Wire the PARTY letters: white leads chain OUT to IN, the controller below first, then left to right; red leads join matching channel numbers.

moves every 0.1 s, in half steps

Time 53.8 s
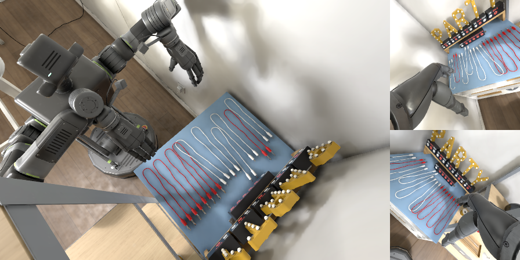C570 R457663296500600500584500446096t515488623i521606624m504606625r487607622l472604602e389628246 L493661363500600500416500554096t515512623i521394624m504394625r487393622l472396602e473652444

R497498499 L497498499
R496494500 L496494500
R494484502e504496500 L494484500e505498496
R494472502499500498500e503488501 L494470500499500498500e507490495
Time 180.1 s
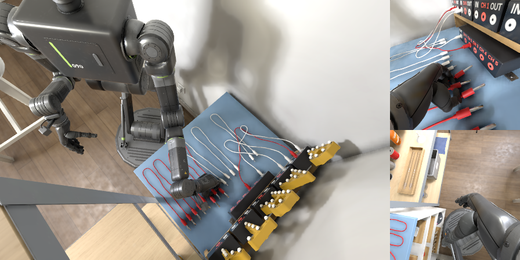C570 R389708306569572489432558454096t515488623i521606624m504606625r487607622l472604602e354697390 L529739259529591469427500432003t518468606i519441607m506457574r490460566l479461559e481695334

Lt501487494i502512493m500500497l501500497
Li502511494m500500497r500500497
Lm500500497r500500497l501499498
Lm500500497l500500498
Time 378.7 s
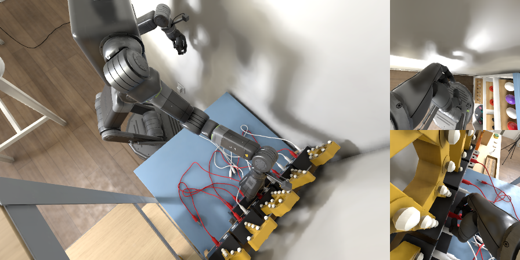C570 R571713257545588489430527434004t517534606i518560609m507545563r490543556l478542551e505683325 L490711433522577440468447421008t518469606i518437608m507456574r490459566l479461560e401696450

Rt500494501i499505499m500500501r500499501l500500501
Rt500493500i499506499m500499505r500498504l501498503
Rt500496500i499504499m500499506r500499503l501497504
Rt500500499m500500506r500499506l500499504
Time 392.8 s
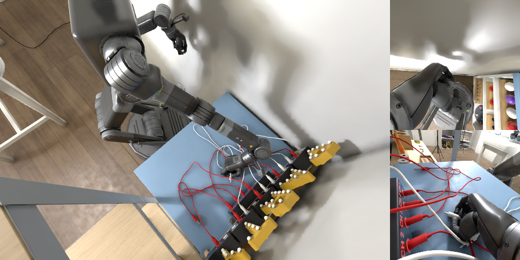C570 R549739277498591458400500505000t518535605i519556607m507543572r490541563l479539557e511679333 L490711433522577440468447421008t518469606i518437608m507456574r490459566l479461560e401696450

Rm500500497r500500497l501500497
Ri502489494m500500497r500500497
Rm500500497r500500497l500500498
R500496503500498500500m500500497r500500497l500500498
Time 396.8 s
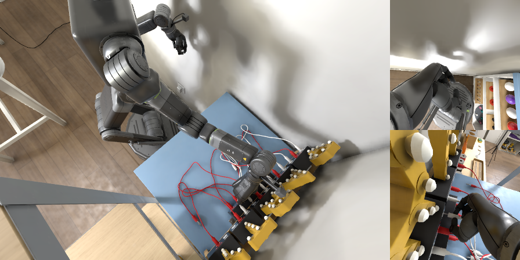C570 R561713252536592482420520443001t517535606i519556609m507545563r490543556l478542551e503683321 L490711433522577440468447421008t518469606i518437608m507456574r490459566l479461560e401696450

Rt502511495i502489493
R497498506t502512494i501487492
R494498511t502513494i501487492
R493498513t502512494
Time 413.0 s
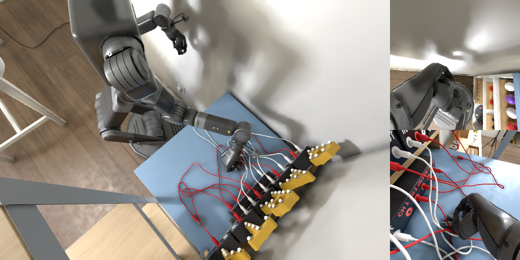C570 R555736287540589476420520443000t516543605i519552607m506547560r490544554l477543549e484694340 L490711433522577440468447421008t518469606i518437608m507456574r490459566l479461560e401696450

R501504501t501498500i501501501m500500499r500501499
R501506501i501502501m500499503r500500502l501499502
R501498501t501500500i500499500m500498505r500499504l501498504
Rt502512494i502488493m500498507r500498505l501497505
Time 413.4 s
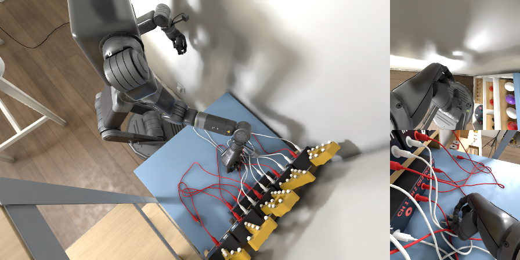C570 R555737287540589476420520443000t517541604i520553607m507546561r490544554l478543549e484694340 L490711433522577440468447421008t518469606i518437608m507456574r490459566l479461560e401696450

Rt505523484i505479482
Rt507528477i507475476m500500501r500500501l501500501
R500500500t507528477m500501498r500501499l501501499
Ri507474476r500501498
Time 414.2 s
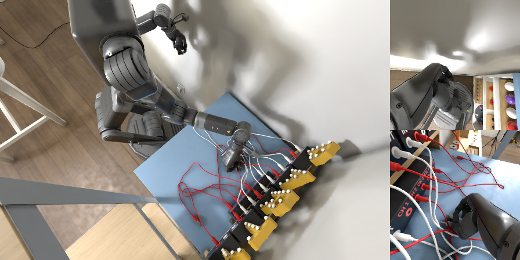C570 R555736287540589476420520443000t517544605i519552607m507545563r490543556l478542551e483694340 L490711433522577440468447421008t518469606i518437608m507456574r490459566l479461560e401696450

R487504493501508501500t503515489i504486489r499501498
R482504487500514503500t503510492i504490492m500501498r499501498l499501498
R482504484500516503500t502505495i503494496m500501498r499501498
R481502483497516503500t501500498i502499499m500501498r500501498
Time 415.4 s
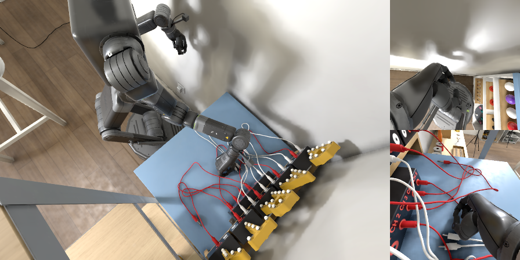C570 R547737279532589468410518461000t514543604i520551606m507545565r490543558l478541553e484694339 L490711433522577440468447421008t518469606i518437608m507456574r490459566l479461560e401696450

Rt509527477i506475477
R507496507503494497500t508522482i505479482m500499501r500500501l500500501
R517492515506484492500t505508493i502492493m500499505r500497503l500500503
R525490523506478489500t503494500i500505500m500497508r500497506l501497505
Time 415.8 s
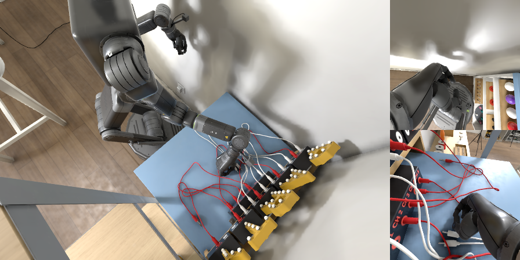C570 R548737281536589471412521457000t514544605i519551607m507544565r490542558l478541553e483695339 L490711433522577440468447421008t518469606i518437608m507456574r490459566l479461560e401696450

R530494529505478490500t503491501i500509501m500499506r500498507l501498506
R532500528503480492500t503491502
R526506522503484494500t501495501i500504501m499501504r500501503l501499502
R515508513r500500502l500500502
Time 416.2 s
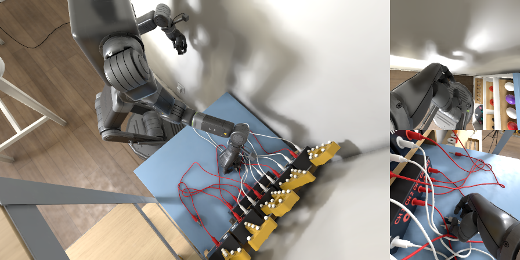C570 R554736286544587479420527447001t517535606i519559608m507543571r490540564l478539558e482695341 L490711433522577440468447421008t518469606i518437608m507456574r490459566l479461560e401696450

R507510507500496500500t500501500i499499500
R503508503m500500501r500500501
Ri500499500
Ri500499500
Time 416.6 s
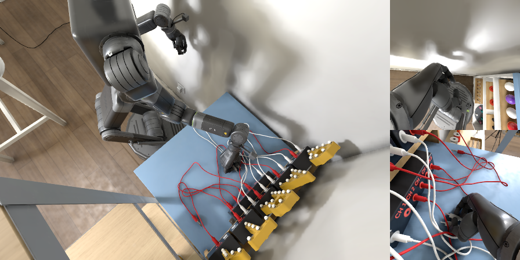C570 R555738287545587480422528444000t517535606i519559608m506543574r490540566l478539560e482695341 L490711433522577440468447421008t518469606i518437608m507456574r490459566l479461560e401696450

Ri500499500
Rt501502499i500496498l501500499
Rt501508496i501491495m500500497r500500497l501500497
R501502501t502514493i502487493
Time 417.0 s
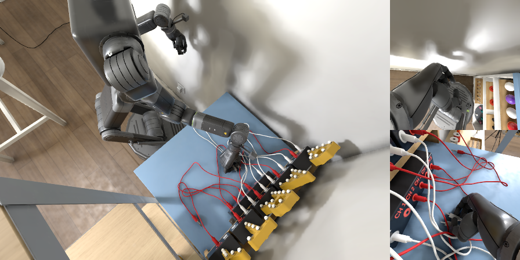C570 R555738287545587480422528444000t517535606i518558608m506543574r490540565l479539559e482695341 L490711433522577440468447421008t518469606i518437608m507456574r490459566l479461560e401696450

R501504501m500500497r500500497l501500497
Rt502513493m500500497r500500497l501500497
Ri500490494m500500497r500500497
Rt501511494i499491495m500500497r500500497l500500498
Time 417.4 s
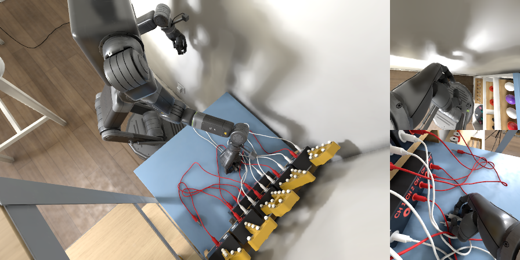C570 R555738287545587480422528444000t518535607i521556607m506543570r490540562l479539556e482695341 L490711433522577440468447421008t518469606i518437608m507456574r490459566l479461560e401696450

Rt501510495i499492496m500500497r500500497l500500498
Ri501493497m500500497l500500498
R499504501t501509495i501494497m500500497r500501498l500501498
R493504496500506500500t501508496i501495498m500500497r500501498
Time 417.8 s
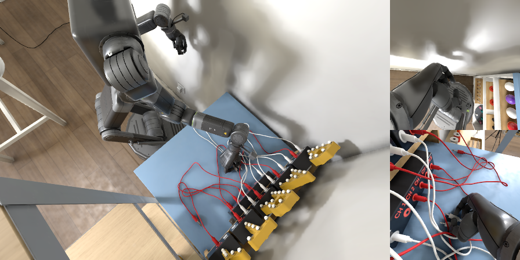C570 R555738287545587480422528444001t517534608i519556607m506543566r490540559l479539553e482695341 L490711433522577440468447421008t518469606i518437608m507456574r490459566l479461560e401696450

R486502488500512500500t501507496i501496498m500501498l500501499
R478502482500514503500r499501499l500501499
R475502480500516503500t500507497i500497499m500501499
R475502477498518504500m500501500r499502500
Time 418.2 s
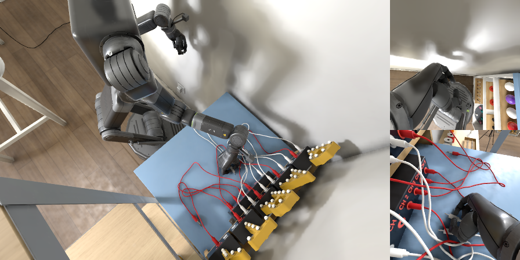C570 R551738284542587476417527451001t518534607i519556607m506544563r490541557l478541552e482695341 L490711433522577440468447421008t518469606i518437608m507456574r490459566l479461560e401696450

R477502478498518504500t500508496i500496498r500502499
R478502480497516503500e499502487
R481502483499514501500m500500499l500501499
R488502490
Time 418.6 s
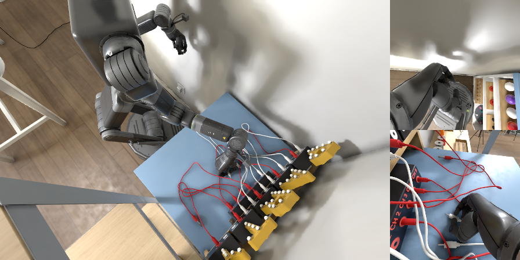C570 R547738280538588471412525459001t517534608i519556607m506545563r490543556l478541551e482695339 L490711433522577440468447421008t518469606i518437608m507456574r490459566l479461560e401696450

Rt501508496
R499502499
hold
R501500501
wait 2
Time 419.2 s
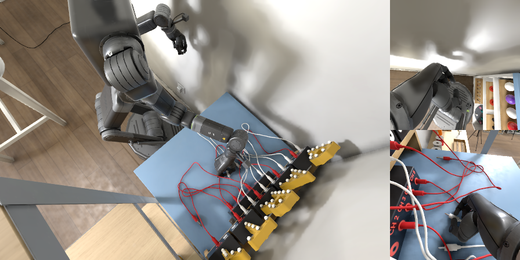C570 R546738279538588470411525461001t517534607i519556607m506545562r490543556l478542551e482695339 L490711433522577440468447421008t518469606i518437608m507456574r490459566l479461560e401696450

hold
hold
R501498501
hold
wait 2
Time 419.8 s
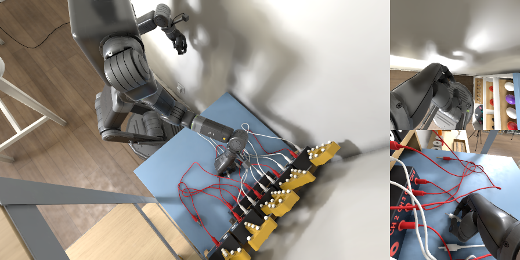C570 R546738279537588470411525461001t517534607i519556607m506545562r490543556l478542551e482695339 L490711433522577440468447421008t518469606i518437608m507456574r490459566l479461560e401696450

Rt501505498i501497499
Rt500501500i500499500
Rt500499500i500501500
Rt500498500i500502500
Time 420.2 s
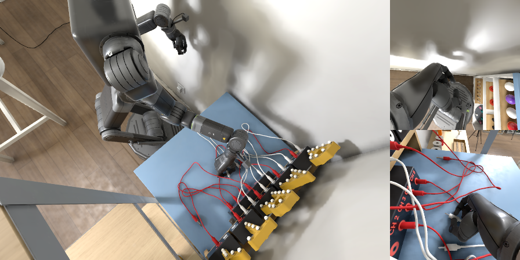C570 R546738279538588470411525461001t518534608i519557608m506545562r490543556l478542551e482695339 L490711433522577440468447421008t518469606i518437608m507456574r490459566l479461560e401696450

Rt500497500i500503500
Rt500496500i500503500
Rt500496500i499506500m500499503r500499502l500499501
Rt500498499i499506500m500499507r500500504l501497503
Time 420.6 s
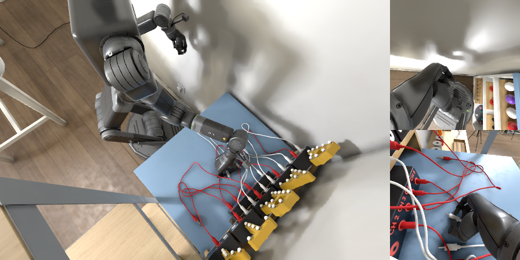C570 R546738279538588470411525461007t518530607i519560607m506545563r490543556l478542551e482695339 L490711433522577440468447421008t518469606i518437608m507456574r490459566l479461560e401696450

Ri499506500m500499509r500499504l500499504
Ri499505500r500498506l501498504
R500500500500500503500i499504501m500500505r500498505l501499506
R500500500495502510500r500499504
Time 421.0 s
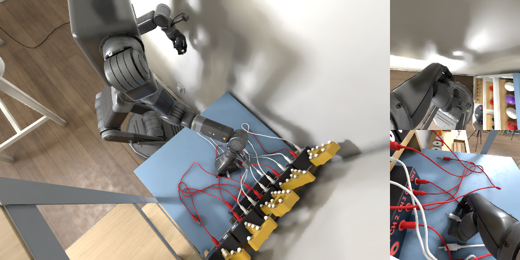C570 R546738279537588470411524461010t518529607i518566607m506543572r490540563l479539556e482695339 L490711433522577440468447421008t518469606i518437608m507456574r490459566l479461560e401696450

R501500501494504517500i499501501
R503500506492504521500m500500501r500500502
R504500507489506524500i500499500
R504500507491506522500i500498500
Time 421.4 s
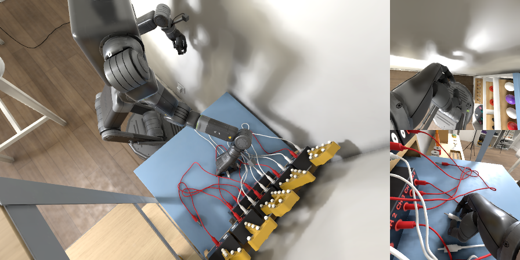C570 R546738280523590464408509463011t518529606i517567608m506543574r490540566l479539559e487693338 L490711433522577440468447421008t518469606i518437608m507456574r490459566l479461560e401696450

R506500506492504518500i500498500
R503500506495502510500i500498500
hold
hold
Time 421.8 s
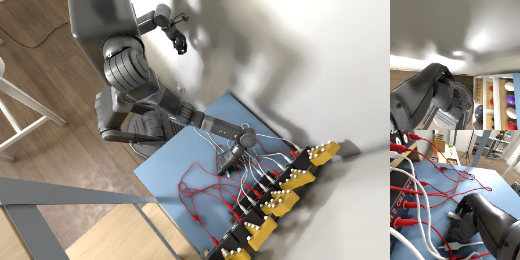C570 R546739280515591461406500465010t518529606i517565608m506543574r490540566l479539559e491692337 L490711433522577440468447421008t518469606i518437608m507456574r490459566l479461560e401696450

hold
R500502500
R503504500
hold
R503502500
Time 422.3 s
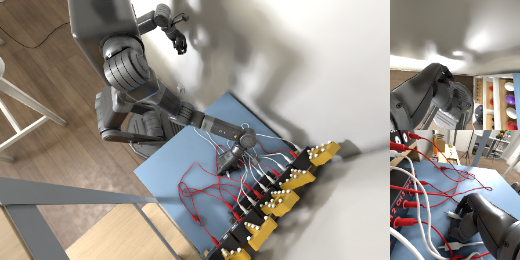C570 R546739280515591461406500465009t518530606i517565608m506543574r490540566l479539559e491692337 L490711433522577440468447421008t518469606i518437608m507456574r490459566l479461560e401696450

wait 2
Rt500504500i501495500
hold
Ri501495500
Ri500495500
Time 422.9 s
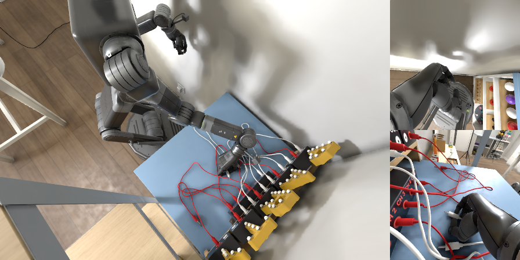C570 R546739280515591461406501465004t518532606i518561608m506543574r490540566l479539559e491691337 L490711433522577440468447421008t518469606i518437608m507456574r490459566l479461560e401696450

Rt499502500i500495500
Ri500495500
Rt500500499i500499499
Rt501505497i501495497m500500498r500500498l500501498
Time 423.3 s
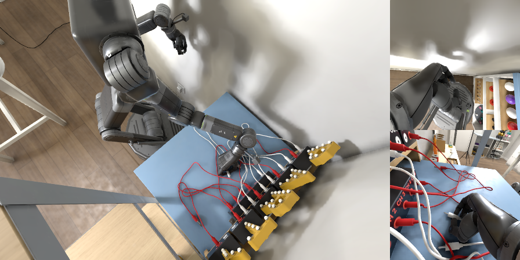C570 R546739280515591461406501465002t517533606i518557608m506543574r490540566l479539559e491691337 L490711433522577440468447421008t518469606i518437608m507456574r490459566l479461560e401696450

Rt501510494i502491494m500500497r500500497l500500497
Rt501509496m500500497
Rt500506498i501494498m500500497r500500497l501500497
Rt500504499i500496499m500500497r500500497
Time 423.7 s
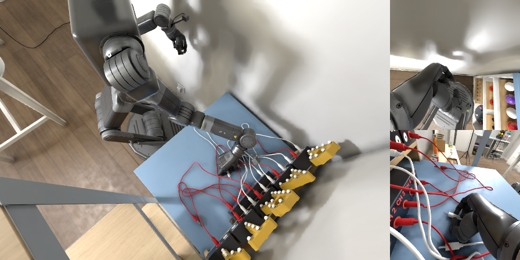C570 R546739280515591461406501465000t518535605i519556607m506543571r490540563l479539556e491691337 L490711433522577440468447421008t518469606i518437608m507456574r490459566l479461560e401696450

Rm500500497l501501498
Rt501506497i501494497m500500497r500500497l500501498
Rt501507497i502493497m500500497l500500498
Rt501508496i502492496m500500497r500501497l500500498
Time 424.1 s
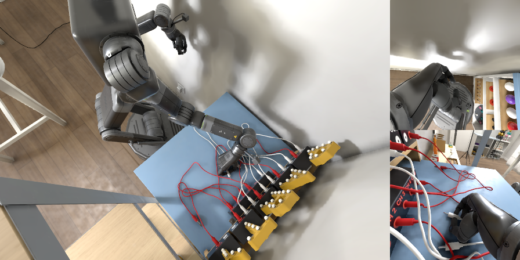C570 R546739280515591461406501465000t518535606i519556607m506543567r490540559l479540553e491691337 L490711433522577440468447421008t518469606i518437608m507456574r490459566l479461560e401696450

Rt501509495i502491495m500500497l500501498
Rt501511495i501490494r500501498
Rt501507497i500493496m500501498
R501498501t500506497r499501499l500501499
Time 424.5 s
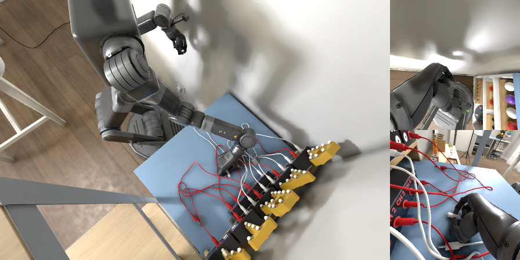C570 R546739280515591461406501465000t518535606i520556607m506544564r490541557l479541551e491691337 L490711433522577440468447421008t518469606i518437608m507456574r490459566l479461560e401696450

R500490503t501507497m500501499
R500476506500496500500t501506497i501494497r500501499
R498452510500488500500t501504498i501496498r500501499
R495432513499480501500
